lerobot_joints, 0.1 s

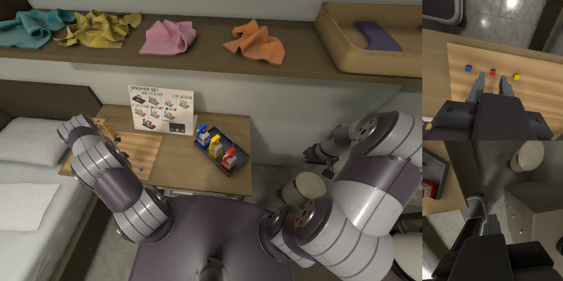R joints 32 -6 57 91 0 38 -33, 334 -361 292, 1 0 -100, 1 -100 0, 0. L joints 51 62 24 69 0 26 129, 339 537 75, -1 -1 -100, 0 100 -1, 34. Torso joints 833. Base. Camera 12 9 916, 55 6 -84, 11 -99 0
{"right_j1.pos": 32.4, "right_j2.pos": -6.3, "right_j3.pos": 57.3, "right_j4.pos": 91.1, "right_j5.pos": 0.3, "right_j6.pos": 37.5, "right_j7.pos": -33.1, "right_grip.pos": 0, "left_j1.pos": 51.3, "left_j2.pos": 61.6, "left_j3.pos": 24.2, "left_j4.pos": 69.0, "left_j5.pos": -0.3, "left_j6.pos": 25.7, "left_j7.pos": 128.9, "left_grip.pos": 36, "t1.pos": 833.2, "forward.pos": 0.0, "left.pos": 0.0, "turn_left.pos": 0.0}

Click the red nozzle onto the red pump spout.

{"right_j1.pos": 32.4, "right_j2.pos": -6.3, "right_j3.pos": 57.2, "right_j4.pos": 91.1, "right_j5.pos": 0.3, "right_j6.pos": 37.5, "right_j7.pos": -33.1, "right_grip.pos": 0, "left_j1.pos": 51.3, "left_j2.pos": 64.7, "left_j3.pos": 23.9, "left_j4.pos": 66.6, "left_j5.pos": -0.3, "left_j6.pos": 25.3, "left_j7.pos": 129.1, "left_grip.pos": 36, "t1.pos": 833.1, "forward.pos": 0.0, "left.pos": -0.1, "turn_left.pos": 0.0}
